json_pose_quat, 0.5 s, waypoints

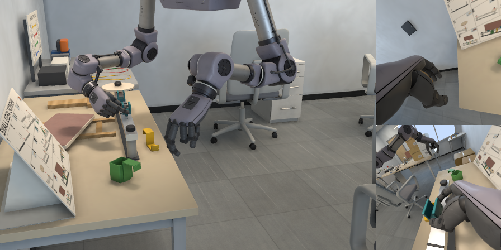R 223 -168 880, -70 43 -56, 58 81 -11, 21, tips 15 21 124, 22 68 126, 5 44 63, -12 43 56, -28 40 51. L 390 330 931, 0 0 -100, -100 0 0, 47, tips 15 -16 125, 23 -77 126, 5 -78 126, -11 -40 66, -27 -38 59. Base. Camera 1047 1030 1336, -65 -68 -34, -72 70 -1
{"right": {"position": [0.223, -0.168, 0.880], "rotation": [0.457, -0.295, -0.833, -0.097], "gripper": 0.021, "thumb": [0.015, 0.021, 0.124], "index": [0.022, 0.068, 0.126], "middle": [0.005, 0.044, 0.063], "ring": [-0.012, 0.043, 0.056], "little": [-0.028, 0.040, 0.051]}, "left": {"position": [0.390, 0.330, 0.931], "rotation": [0.001, 0.705, -0.709, -0.002], "gripper": 0.047, "thumb": [0.015, -0.016, 0.125], "index": [0.023, -0.077, 0.126], "middle": [0.005, -0.078, 0.126], "ring": [-0.011, -0.040, 0.066], "little": [-0.027, -0.038, 0.059]}, "base": [0.000, 0.000, 0.000]}

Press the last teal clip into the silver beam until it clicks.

{"right": {"position": [0.223, -0.168, 0.868], "rotation": [0.456, -0.301, -0.832, -0.094], "gripper": 0.005, "thumb": [0.020, 0.057, 0.111], "index": [0.019, 0.034, 0.110], "middle": [0.005, 0.045, 0.063]}, "left": {"rotation": [0.001, 0.706, -0.709, 0.001], "index": [0.023, -0.078, 0.125], "middle": [0.005, -0.079, 0.126], "ring": [-0.012, -0.040, 0.066]}, "base": [0.000, -0.001, 0.000]}
